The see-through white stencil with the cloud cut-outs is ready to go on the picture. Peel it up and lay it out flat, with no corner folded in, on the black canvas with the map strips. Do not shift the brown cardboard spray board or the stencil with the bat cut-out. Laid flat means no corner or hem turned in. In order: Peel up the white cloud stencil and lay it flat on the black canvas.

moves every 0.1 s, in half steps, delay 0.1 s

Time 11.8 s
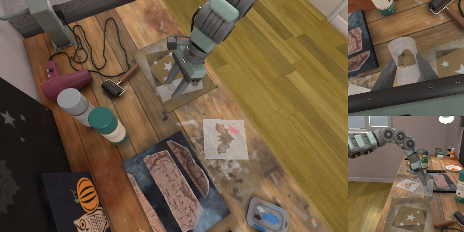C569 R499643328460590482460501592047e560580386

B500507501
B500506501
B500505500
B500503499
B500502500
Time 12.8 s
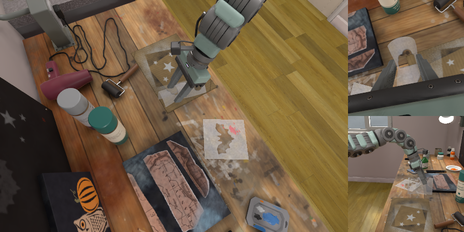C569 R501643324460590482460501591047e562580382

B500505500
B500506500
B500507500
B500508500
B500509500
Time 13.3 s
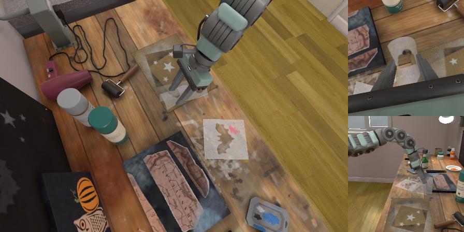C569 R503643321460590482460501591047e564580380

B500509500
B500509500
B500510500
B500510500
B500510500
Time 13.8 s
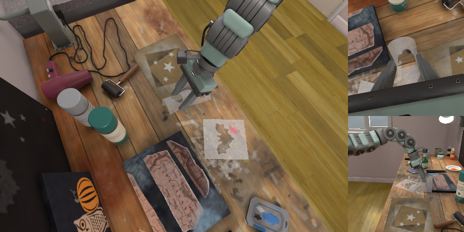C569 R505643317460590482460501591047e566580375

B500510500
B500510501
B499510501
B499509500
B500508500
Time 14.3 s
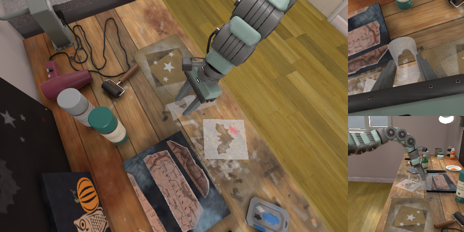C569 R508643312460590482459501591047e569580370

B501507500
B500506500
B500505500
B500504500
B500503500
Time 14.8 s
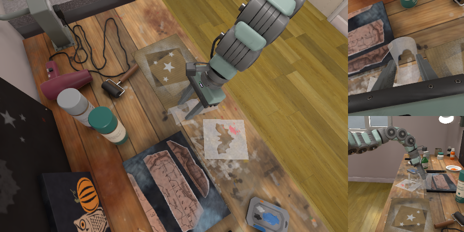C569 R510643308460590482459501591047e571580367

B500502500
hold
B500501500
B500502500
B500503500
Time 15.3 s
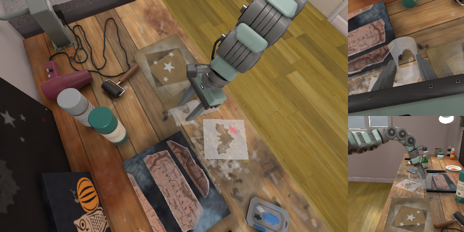C569 R510643308460590482459501591047e571580366

B500504500
B500505500
B500506500
B500507500
B500508500
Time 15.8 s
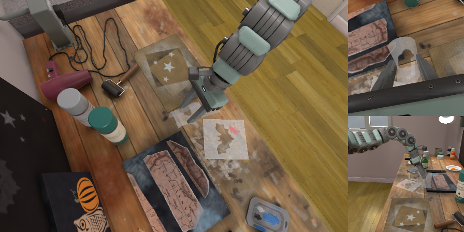C569 R511643305460590482459501591047e573580364

B500509500
B500510500
B500510500
B499510500
B499510500
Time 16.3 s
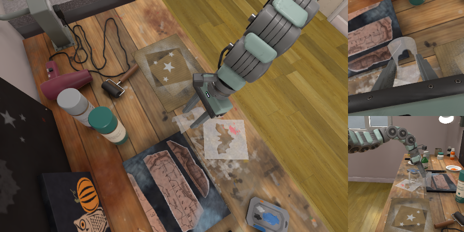C569 R514643301460590482459501591047e575580359

B500510500
B500510500
B500510500
B500510501
B500509501
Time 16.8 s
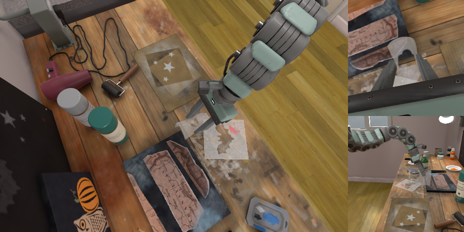C569 R517643296460590482459501591047e578580354

B500509500
B500508500
B500507500
B500506500
B500505500
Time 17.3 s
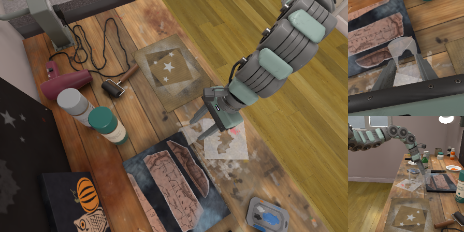C569 R519643292460590482459501591047e580580350

B500504500
B500503500
B500502500
B500502500
B500508500
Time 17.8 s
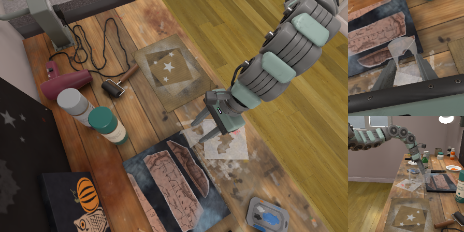C569 R520643290460590482459501591047e581580348

B500522500
B500537500
B500548501
B499552501
B499550501
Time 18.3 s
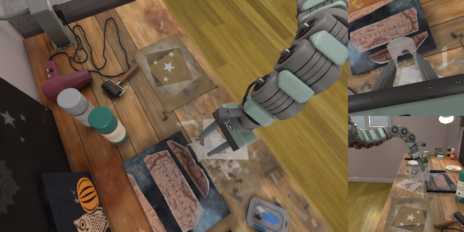C569 R527643277461590482459501591047e588580336

B500541500
B500528500
B500512500
hold
R498500503
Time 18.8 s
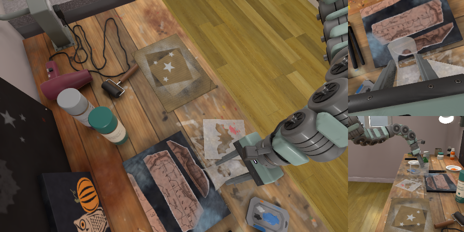C569 R537643260461590482459501591047e598580319

hold
hold
hold
R483502496
R463504490499498502500
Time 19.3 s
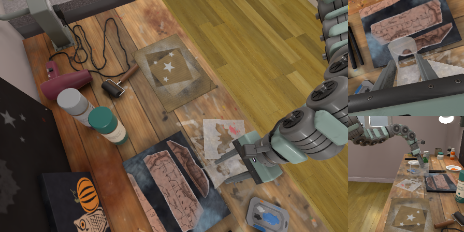C569 R537643261461590482459501591047e598580319

R438508485499496502500
R421514482499494502500
R403516477499494502500
R397518471499492502500
R394522469498492503500
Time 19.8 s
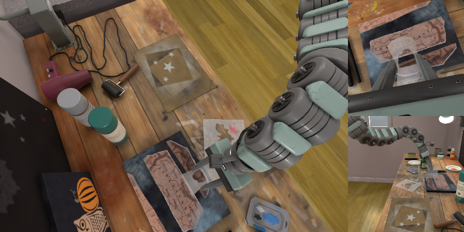C569 R517647255460589480455500590047e581581316

R404534471496490502500
R428546472496490502500
R453556474
R483564479497496501500
R501560484
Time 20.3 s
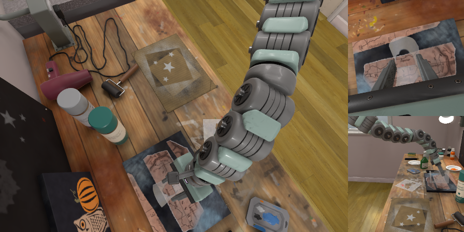C569 R497658248458588477450499587047e553577313

R512552489
R508534488
R503518495
hold
hold
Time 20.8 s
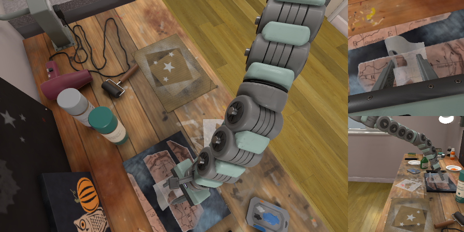C569 R498667246459588476449500586047e549575308

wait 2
R500500500500500500540
R500496500500500500540
R503486502500500500540
R505476503500500500540e505502518
R513464506500500500540e515502522
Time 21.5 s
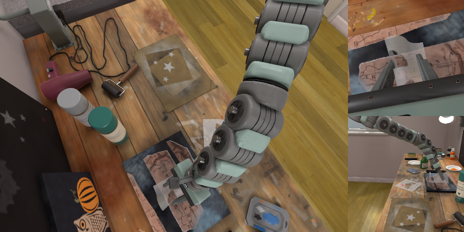C569 R499666246458588476449500586047e549576309

R516450505500500500540e531506525
R527438513500500500540e556512525
R536428519500500500536
R538428522
R532434521
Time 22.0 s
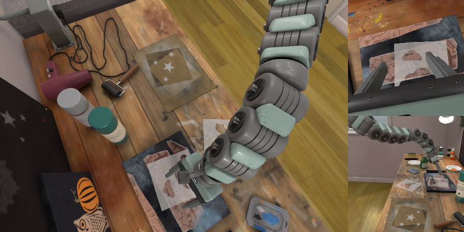C569 R503654248459588475449500586088e560578315

R525452516
R518470512
R509484504
R504494501
hold
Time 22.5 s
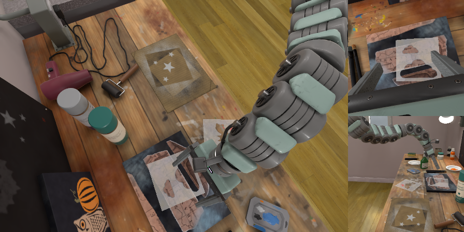C569 R510640252459588475449501586110e573576316

hold
hold
hold
hold
hold
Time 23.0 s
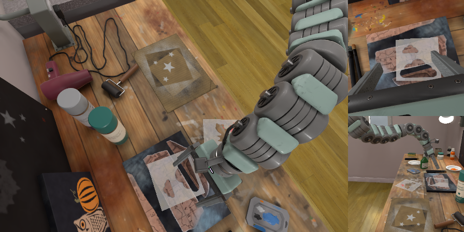C569 R511640253459588476449500586110e573576316

hold
hold
hold
hold
hold
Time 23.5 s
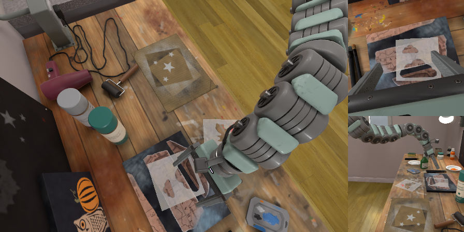C569 R511640253459588476449500586110e573576316

done
